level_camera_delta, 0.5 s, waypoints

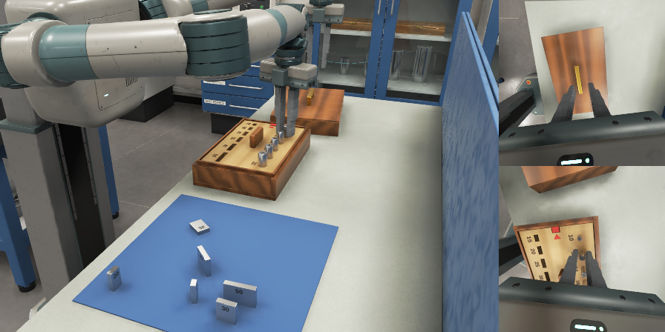R 89 413 1009, 0 100 0, 81 0 -59, 19. L 198 321 1305, 0 100 0, 97 0 -23, 32. Base. Camera 484, 0 45 89, 100 0 0

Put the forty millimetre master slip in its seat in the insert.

R498446494500497500500 L500500500 B500500500
